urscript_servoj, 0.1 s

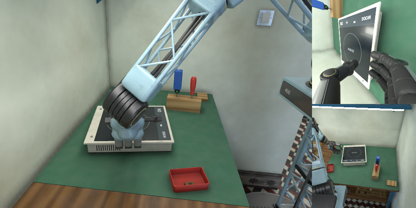R joints -23 54 -2 87 -48 64 -43, 780 84 135, 8 -71 -70, -8 70 -71, 32, tips 0 -28 176, 30 26 179, 0 27 178, -30 27 178. Torso joints 563. Base. Camera 685 741 557, 0 -90 -43, -100 -2 4
servoj([-0.4029, 0.9450, -0.0312, 1.5185, -0.8389, 1.1164, -0.7521])
rq_move(201)
set_thumb([0.000, -0.028, 0.176])
set_index([0.030, 0.026, 0.179])
set_middle([0.000, 0.027, 0.178])
set_ring([-0.030, 0.027, 0.178])
set_torso([0.563])
set_base([0.000, 0.000, 0.0000])

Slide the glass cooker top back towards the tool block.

servoj([-0.4032, 0.9478, -0.0320, 1.5186, -0.8405, 1.1135, -0.7509])
set_thumb([0.000, -0.029, 0.175])
set_middle([0.000, 0.027, 0.179])
set_ring([-0.030, 0.026, 0.178])
set_base([0.000, 0.000, 0.0004])
